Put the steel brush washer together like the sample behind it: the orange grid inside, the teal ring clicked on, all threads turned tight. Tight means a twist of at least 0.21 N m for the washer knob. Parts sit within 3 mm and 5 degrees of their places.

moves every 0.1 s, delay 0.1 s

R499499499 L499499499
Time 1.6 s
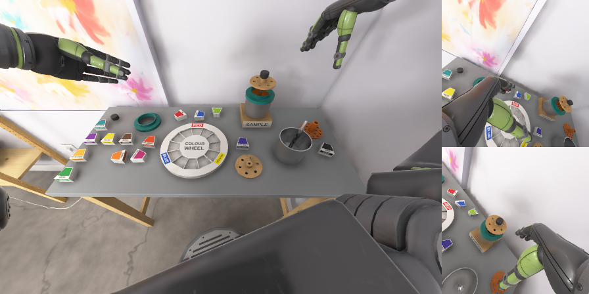C552 R565541359500600500465500594096t515488623i521606624m504606625r487607622l472604602e616541297 L441540339585548522540469414096t515512623i521394624m504394625r487393622l472396602e386569265

R499497499 L499497499
R499491498e500493500 L500492498e500493500
R500483498e500485499 L500484498e500485499
R499477498e500479500 L499478498e500479500
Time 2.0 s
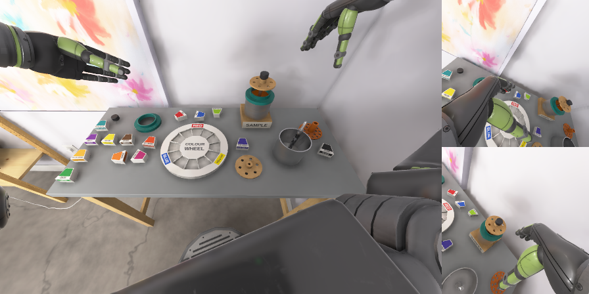C552 R565540359500600499465501594096t515488623i521606624m504606625r487607622l472604602e615542297 L441539338585548522540469414096t515512623i521394624m504394625r487393622l472396602e386570265

R499473499e499477502 L499474499e501476502
R499472499e498476502 L499472499e501475502
R500476499e500478500 L499475499e500477500
R500477498e500478499 L499478498e500478500
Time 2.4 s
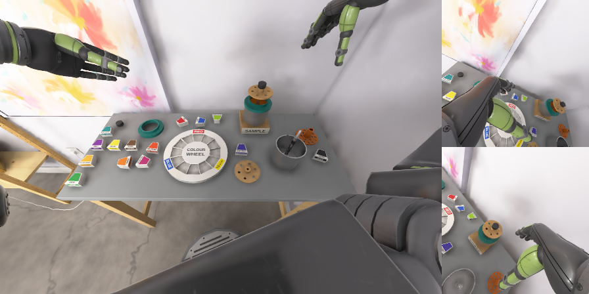C552 R565539359500600499465501594096t515488623i521606624m504606625r487607622l472604602e615540297 L441538339585548522540469414096t515512623i521394624m504394625r487393622l472396602e386568266

R499478498e500480500 L500479498e500480500
R499479498e500480500 L500479498e500480500
R499479499e500480500 L499479498e500480500
R500479499e500481500 L499480499e500481500
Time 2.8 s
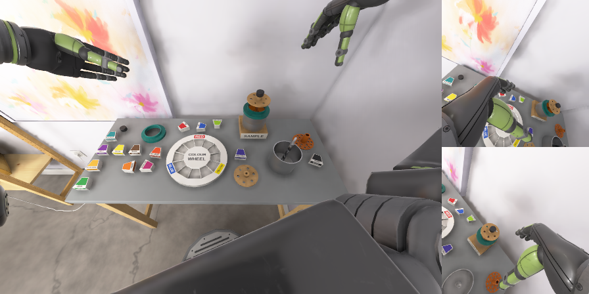C552 R565539359500600499465501594096t515488623i521606624m504606625r487607622l472604602e615541297 L441538338585548522540469414096t515512623i521394624m504394625r487393622l472396602e386569266

R499480498e500481500 L499480499e500482500
R499481498e500482500 L499481498e500482500
R499485498e501484499 L499485498e500485498
R500491498e502489497 L499492498e500491497
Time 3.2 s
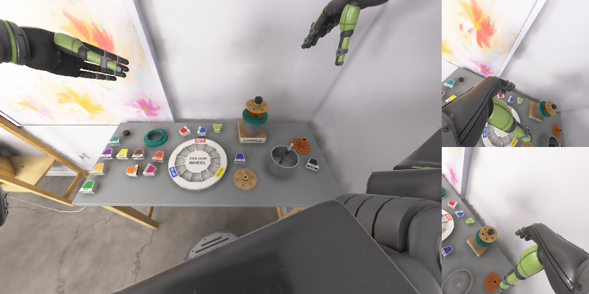C552 R565539359500600499465501594096t515488623i521606624m504606625r487607622l472604602e615541297 L441538338585548522540469414096t515512623i521394624m504394625r487393622l472396602e386569266

hold
hold
hold
hold
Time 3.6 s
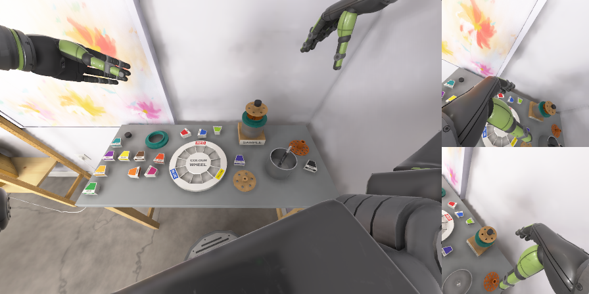C552 R565541359500600499465501594096t515488623i521606624m504606625r487607622l472604602e616541296 L441540338585548522540469414096t515512623i521394624m504394625r487393622l472396602e386570265

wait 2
Ri501500500r500487501l500497502
Ri502500500m501500500r500460494l502476507
Rm502500500r502439468l506444494
Ri502500500m502500500r503449451l507439465
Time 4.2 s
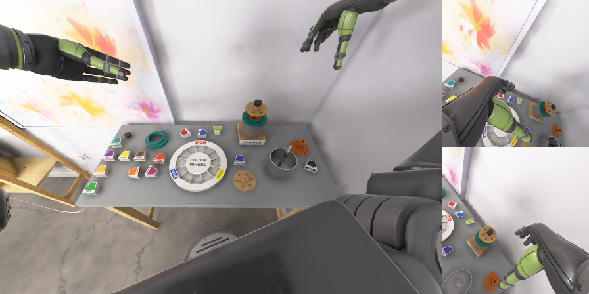C552 R565541359500600499465501594096t515488623i523605624m505606625r487565614l474577609e616541296 L441540338585548522540469414096t515512623i521394624m504394625r487393622l472396602e386570265

Rr502475452l504461454
Rr501495473l502490464
Rl500500488
Rl501500497
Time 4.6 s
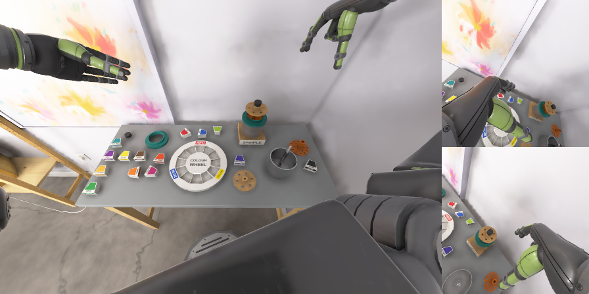C552 R565541359500600499465501594096t515488623i524605624m506606625r490540567l478538563e616541296 L441540338585548522540469414096t515512623i521394624m504394625r487393622l472396602e386569265

Rl501500498 B500505496
Rl500501497 B501515487
B502528475
B503541464
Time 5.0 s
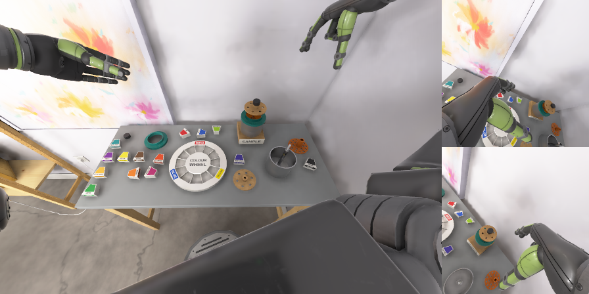C552 R564541359500600499465501594096t515488623i524605624m506606625r490540566l479539560e614541297 L441540338585549522540469414096t515512623i521394624m504394625r487393622l472396602e384569263

B504551456
B506557451
R499499499 B506560448
B506560447
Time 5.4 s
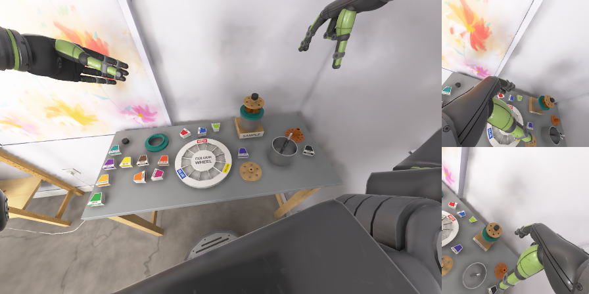C552 R564540359500600500465500594096t515488623i524605624m506606625r490540566l478539560e616541297 L440540338585548522540469414096t515512623i521394624m504394625r487393622l472396602e385570265

L503499501 B506556450
B505549456
B503540464
B502528475
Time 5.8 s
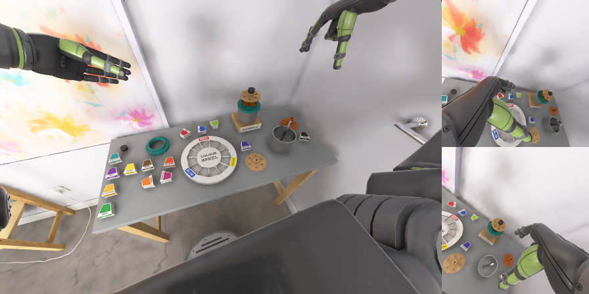C552 R565541359500600500465501594096t515488623i524605624m506606625r490540566l478539560e618541299 L442540339585548522540469414096t515512623i521394624m504394625r487393622l472396602e389569265

B501516486
hold
hold
hold
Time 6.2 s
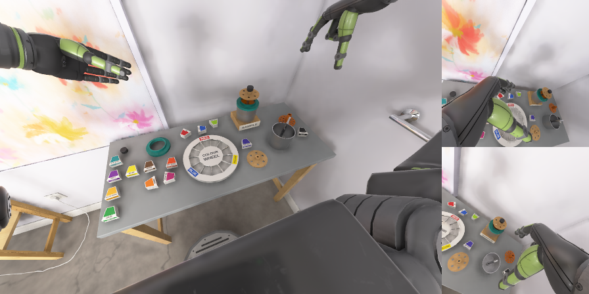C552 R565541359500600500465500594096t515488623i524605624m506606625r490540566l478539560e617541296 L442540339585548522540469414096t515512623i521394624m504394625r487393622l472396602e387569266

hold
hold
hold
R503500503500503505500t500511501i500485501m500488500
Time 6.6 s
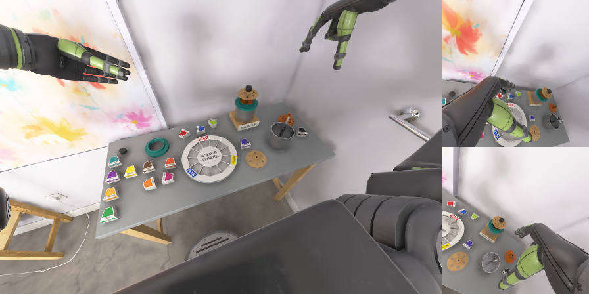C552 R565541359500600499465501594096t515488623i524605624m506606625r490540566l478539560e616541296 L441540338585548522540469414096t515512623i521394624m504394625r487393622l472396602e385569265

R511504511499506510500
R519509519498510517500t500513501i500487500m500488500
R523514525498514522500t500512500i500490500m500488500
R527522531499518524500t500512500i500495500m500488500
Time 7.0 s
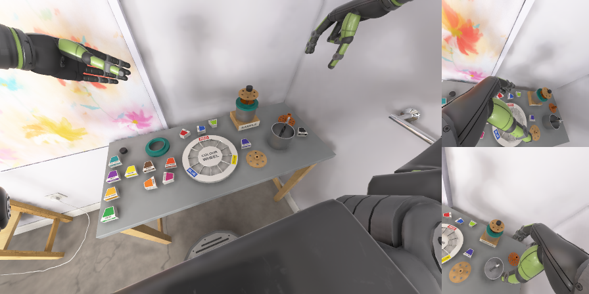C552 R570544365481598498476497597076t515501624i524589625m506593625r490540566l478539560e618543294 L441540338585548522540469414096t515512623i521394624m504394625r487393622l472396602e386569265

R529528534500520523500t500505500i500495500m500495500
R529536535500521519500t500504500i500497500m500496500
R528543534501520513500t500506500i500497500m500497500
R525548531501519507500t501523497i499489499m500489498r500500498l501500498
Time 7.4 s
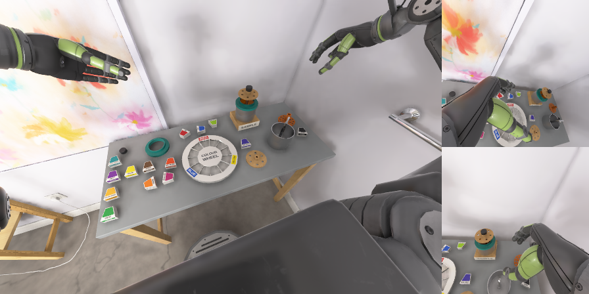C552 R581557381452588507507496600059t515509624i524583626m506584625r490540566l478539560e621548286 L441540338585548522540469414096t515512623i521394624m504394625r487393622l472396602e385569265

R522550529501519503500t500508499i500495499m500496499r500500499l501500499
R520552527500517500500t500495500i500502500m500502500r500500501l501500500
R518554525500516499500r500500501l500500501
R516556524499515498500
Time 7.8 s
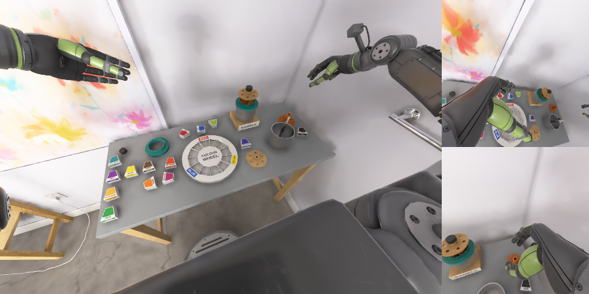C552 R591580394452586520532497595048t515517624i524579625m506580625r490540566l479539559e622549286 L441540338585548522540469414096t515512623i521394624m504394625r487393622l472396602e385569265

R514557522498513497500
R513558521497512496500
R512557519496512495500e484508529
R510555518496511495500e480509530
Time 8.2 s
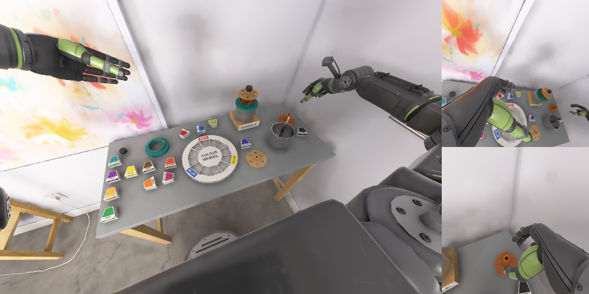C552 R598605404459588525550499587056t515511624i524582625m506582625r490540566l479539560e618552294 L441540338585548522540469414096t515512623i521394624m504394625r487393622l472396602e385569265

R509548517497510496500
R507538512498508496500
R504525508499505497500
R501512503
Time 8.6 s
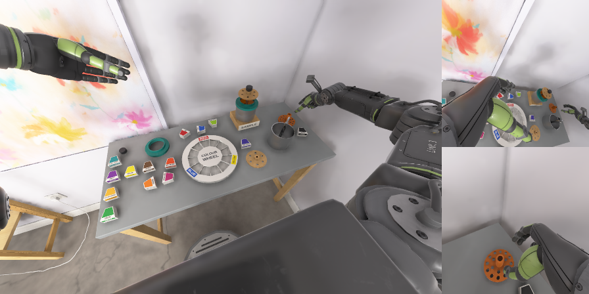C552 R602625410467591525561500579056t515511624i524582625m506582625r490540566l479539560e610557304 L441540338585548522540469414096t515512623i521394624m504394625r487393622l472396602e385569264

hold
R499498499
hold
R498499499t500506500i500495500m500495500
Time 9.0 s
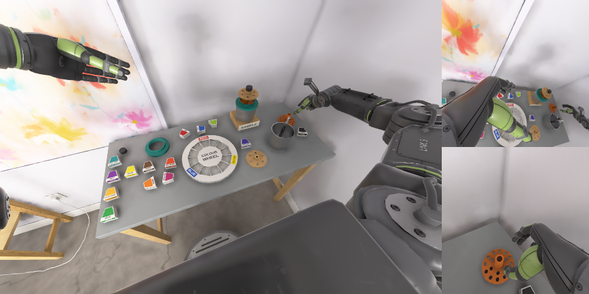C552 R603627411468591526562499579056t515511624i524582625m506582625r490540566l479539560e608558307 L441540338585548522540469414096t515512623i521394624m504394625r487393622l472396602e385569265

R495505501499501500500
R491511503i500495500m500495500
R487515504t500504500i500495500m500495500
R487516504t500504500i500495500m500495500
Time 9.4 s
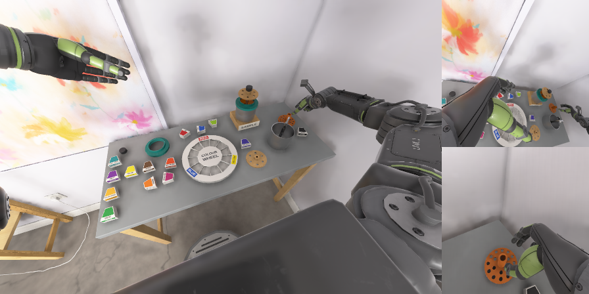C552 R600632413468591525562500578044t515517624i524576625m506577625r490540566l479539560e605560309 L441540338585548522540469414096t515512623i521394624m504394625r487393622l472396602e385569265

R489517503i500495500m500495500
R493515502t500504500i500495500m500495500
R495512500t500504500i500495500m500495500
R497508499t500504500i500495500m500496500
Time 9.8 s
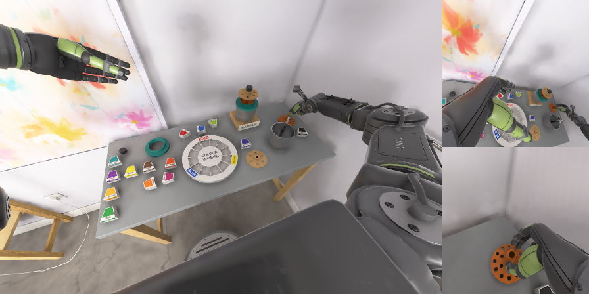C552 R596639414468591525562501578033t515522624i524570625m506570625r490540566l479539560e601564312 L441540338585548522540469414096t515512623i521394624m504394625r487393622l472396602e386569265

Rt500504500i500495500m500495500
Rt500504500i500495500m500496500
Rt499504500i500495500m500495500
Rt499504500i500495500m500495500
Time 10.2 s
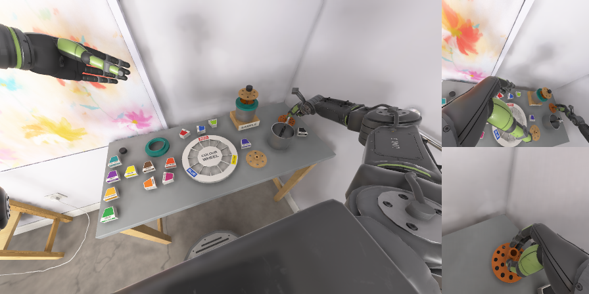C552 R596640414468591525562500578024t516526624i524564625m506565625r490540566l479539560e601565313 L441540338585548522540469414096t515512623i521394624m504394625r487393622l472396602e386569265

Rt500504500i500495500m500495500
Rt500502500i500495500m500498500
Ri500499500
Rt501508498i499497499m500497499r500500499l500500499
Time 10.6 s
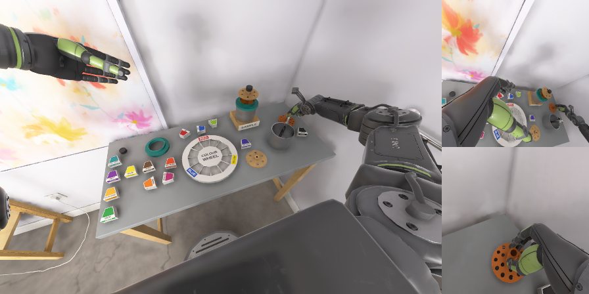C552 R596640414468591525562500578019t515527625i524560626m506562626r490540566l479539560e601565313 L441540338585548522540469414096t515512623i521394624m504394625r487393622l472396602e386569265

Rt501515496i499494498m500494498r500500497l501500497
Rt502519494i498492496m500492496
Rt501517495r500500497
Rt501518495i498491497m500491496r500500497l501500497
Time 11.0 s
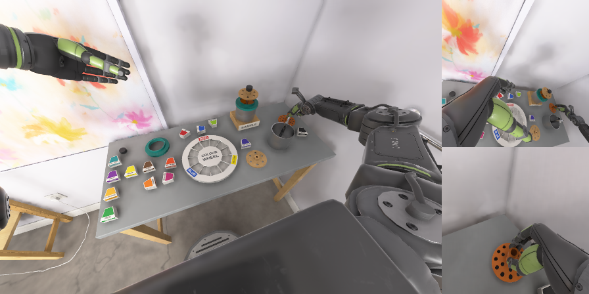C552 R596640414468591525562500578016t515529624i524560625m506561625r490540563l479539557e601565313 L441540338585548522540469414096t515512623i521394624m504394625r487393622l472396602e386569265

R499498498
R499497497r500500497
Rr500500497l500500498
hold
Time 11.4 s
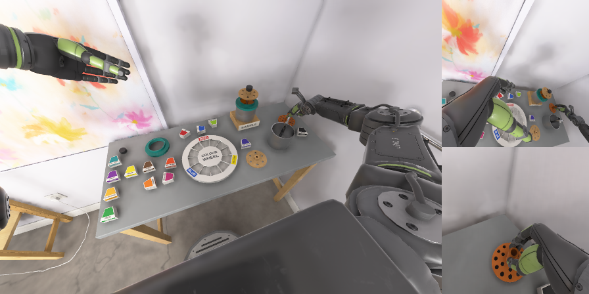C552 R596640414468592525562500578016t515529624i523560625m506561625r490540560l479539554e601564312 L441540338585548522540469414096t515512623i521394624m504394625r487393622l472396602e386569265

hold
R499488498r500501498l500501499
R499476498
R499468495500499500500
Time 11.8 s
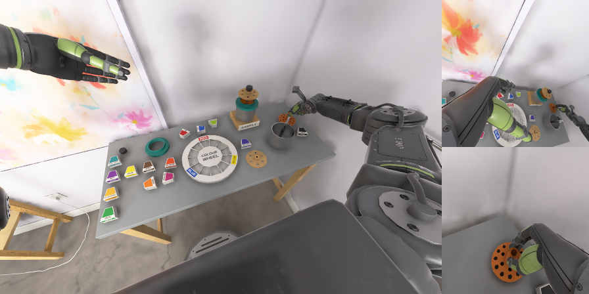C552 R596636414468592525563500578016t515529624i523560625m506561625r490540557l479540552e603562311 L441540338585548522540469414096t515512623i521394624m504394625r487393622l472396602e386569264

R498463491500498500500r499501499l500501499e514482489
R498457483500495500500e520478481
R497452475499492499500e524481474
R497450469499491499500i499491497m499491497r500502499l500501499
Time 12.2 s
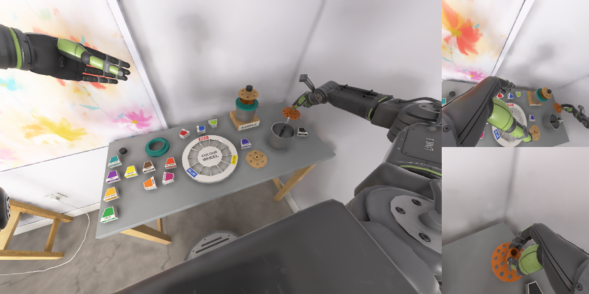C552 R596621409468592523558500581016t515529624i523560625m507561625r490541557l478541552e609556306 L441540338585548522540469414096t515512623i521394624m504394625r487393622l472396602e386569264

R495450465499490500500
R495453461499488500500
R494457457499486500500
R494465455499485500500
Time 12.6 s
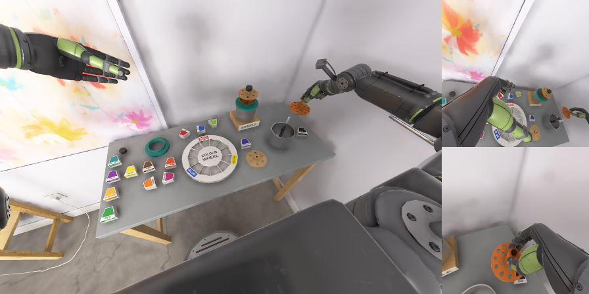C552 R594600394466592517545500589016t515530624i524560625m506561625r490543556l478542551e619551291 L441540338585548522540469414096t515512623i521394624m504394625r487393622l472396602e385569265

R495474456500486500500
R496483463500488499500
R496490474499491499500
R497495487499495500500
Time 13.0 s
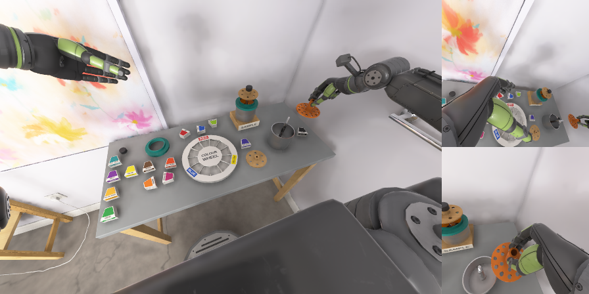C552 R592590376465593510527500596016t515530624i524560625m506561625r490543556l478542551e626550274 L441540338585548522540469414096t515512623i521394624m504394625r487393622l472396602e385569265

R499498495
hold
hold
hold
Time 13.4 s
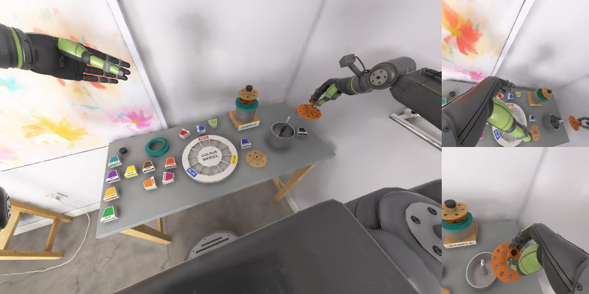C552 R592590375464593509525500597016t515530624i524560625m506561625r490543556l478542551e626550273 L441540339585548522540469414096t515512623i521394624m504394625r487393622l472396602e386569265

hold
R487499498
R475501498500500499500
R467502497
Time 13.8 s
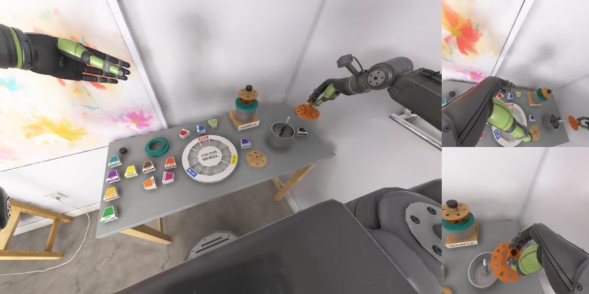C552 R589591375464593509525500597016t515530624i524560625m506561625r490543556l478542551e626550274 L441540338585548522540469414096t515512623i521394624m504394625r487393622l472396602e385569265

R466502497501500498500
R470503497
R476505497
R485508498
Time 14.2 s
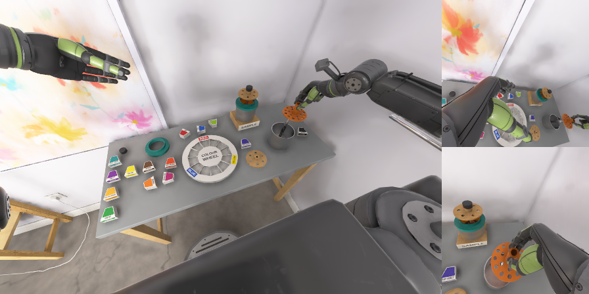C552 R576592374466594510525499597016t515530624i524560625m506561625r490543556l478542551e625550278 L441540338585548522540469414096t515512623i521394624m504394625r487393622l472396602e386569265

R494511498
R499513499
R500516499
R499524499
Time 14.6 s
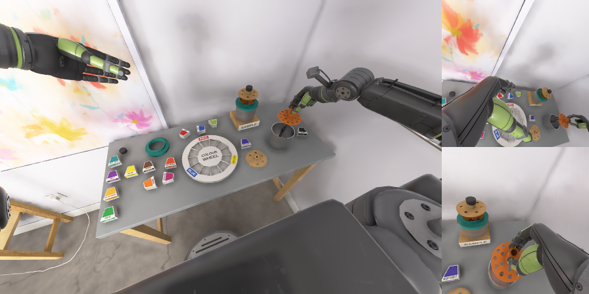C552 R573599374466594509525499597016t515530624i524560625m506561625r490543556l478542551e624550280 L441540338585548522540469414096t515512623i521394624m504394625r487393622l472396602e386569265

R499530499501500499500
R500533499
R500533499
R499532499
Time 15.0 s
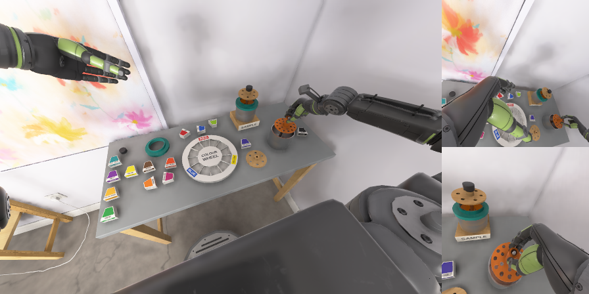C552 R573612374466594510525499597016t515530624i524560625m506561625r490543556l478542551e624550281 L441540338585548522540469414096t515512623i521394624m504394625r487393622l472396602e386569265

R499532499
R500532499
R499530499
R500522499
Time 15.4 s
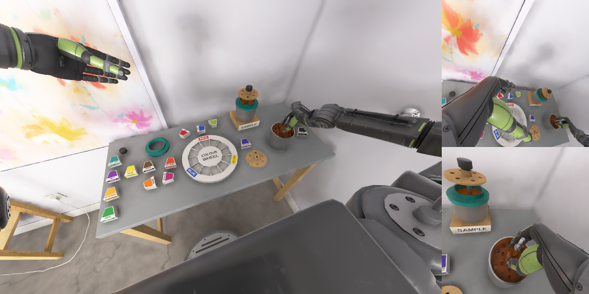C552 R573627374466594510525499597016t515529624i524559625m506561625r490543556l478542551e622552285 L441540338585548522540469414096t515512623i521394624m504394625r487393622l472396602e386569265

R500513499
R500505499
hold
hold
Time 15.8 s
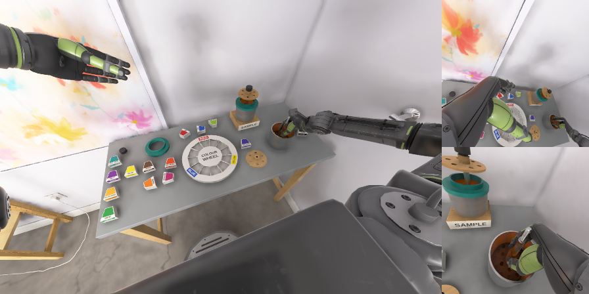C552 R573632374466594510525499597016t515529624i524559625m506561625r490543556l478542551e621553288 L441540338585548522540469414096t515512623i521394624m504394625r487393622l472396602e386569265

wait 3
R500498500
hold
hold
Rt500514496i499494498m500494497
R500498500500502500500t500505499i500498499m500498499
Rt500499500i500501500m500501500
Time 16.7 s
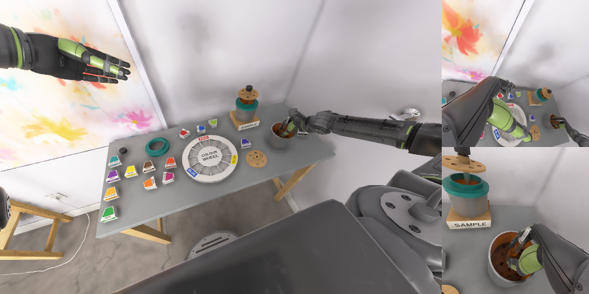C552 R573632374466594510525499597016t515529624i524559625m506561625r490543556l478542551e621553288 L441540338585548522540469414096t515512623i521394624m504394625r487393622l472396602e386569265

R499496499500502499500t500497500i500504500m500504500
R499485499t500496500i500506500m500506500
R500473498500499500500t500490499i500513500m500512500r500498504l500498504
R507463496500498501500t500492499r500499504l500499503
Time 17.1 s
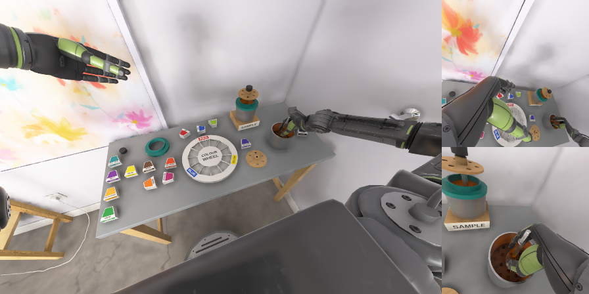C552 R573630374467594511528499596023t515525625i524562625m506564625r490543556l478542551e621553287 L441540338585548522540469414096t515512623i521394624m504394625r487393622l472396602e386569265

R514456494500498500500t500497500m500506500r500498507l501498506
R523457492500498500500l501500503e509496473 Le500499500
R528463490r500500504l500500503
R526470491r500500502l500500502
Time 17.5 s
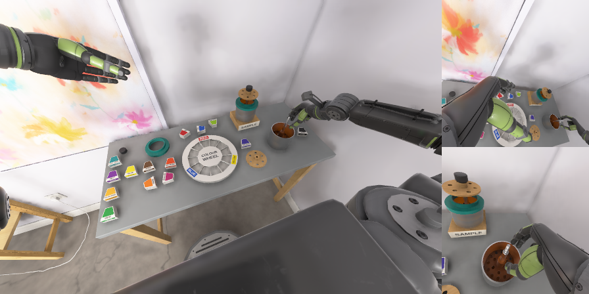C552 R579613373467594510525499597039t515519624i524573625m506573625r490540563l478540556e625550278 L441540338585548522540469414096t515512623i521394624m504394625r487393622l472396602e386569265

R520478493t500501500r500500502
R511487496
Rr500500502l501500501
Rr500500501
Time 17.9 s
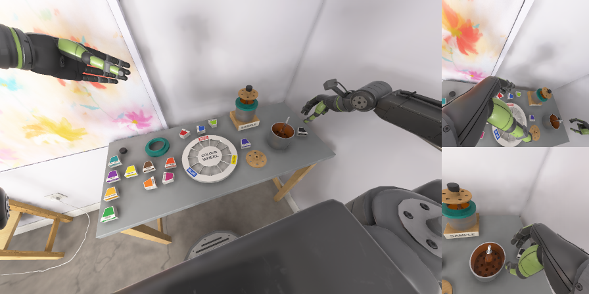C552 R588603370466594510525499597038t515520625i524573625m506573625r490540565l478540558e627550271 L441540339585548522540469414096t515512623i521394624m504394625r487393622l472396602e385569265

hold
Rl500499501
Rt500497500i499505501m500496498
Rt500487501i497515502m499483487
Rt500476500i494525500m500471467
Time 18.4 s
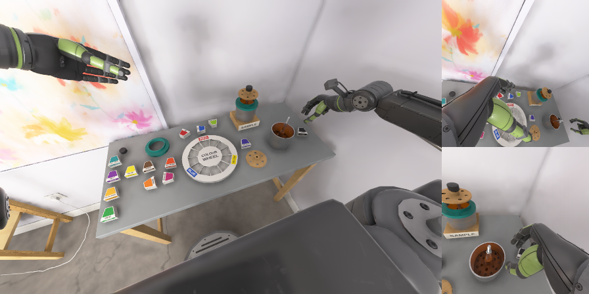C552 R588604370467594510525499597039t515520625i524574626m506573625r490540566l479539560e627550270 L441540338585548522540469414096t515512623i521394624m504394625r487393622l472396602e385569265

Rt500472498i493526497m500476458
Rt500479497i494517496m501488465
Rm501498481
Rm501500492
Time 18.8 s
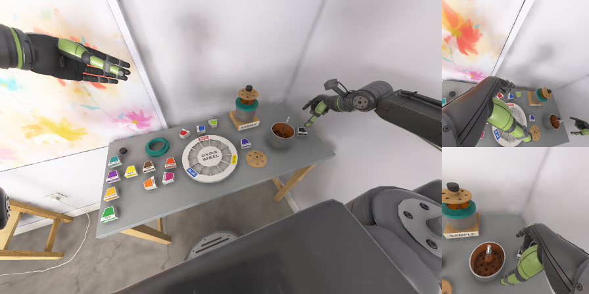C552 R588604370467594510525499597066t515492624i517603624m506543582r490540566l479539560e627550270 L441540338585548522540469414096t515512623i521394624m504394625r487393622l472396602e385569265

hold
Rm500500499
hold
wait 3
R489496499501499504500
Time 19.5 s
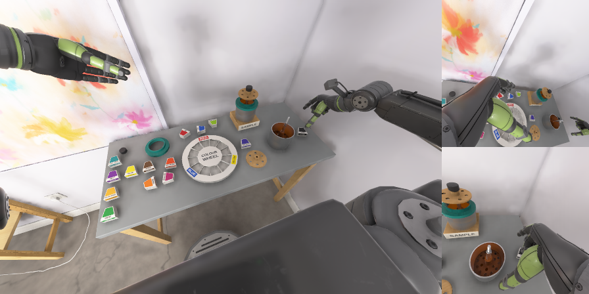C552 R588604370467594510525499597072t515488623i515605623m506543574r490540566l479539560e627550270 L441540338585548522540469414096t515512623i521394624m504394625r487393622l472396602e385569265

R476493499502498509500
R461490499503497514500
R450489498503497518500
R442488498503496520500
